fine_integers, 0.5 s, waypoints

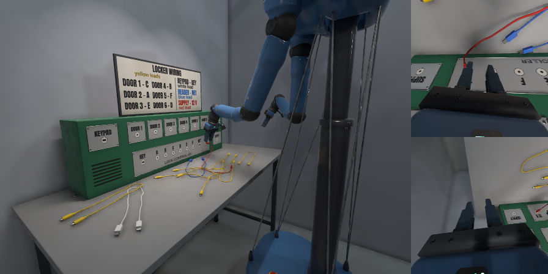R 351 -450 989, 46 7 -88, -15 99 0, 28. L 594 -19 921, 36 -7 -93, 23 97 1, 32. Base. Camera -133 1027 1157, 57 -80 -17, -81 -58 -2
35078,-44984,98928,-1958,26474,503,2837,59436,-1863,92085,3289,27468,-446,3152,0,0,0

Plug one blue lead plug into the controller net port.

35144,-44943,98925,-1958,26485,490,2837,57667,6663,87332,10273,25692,-2056,3152,-11,7,0
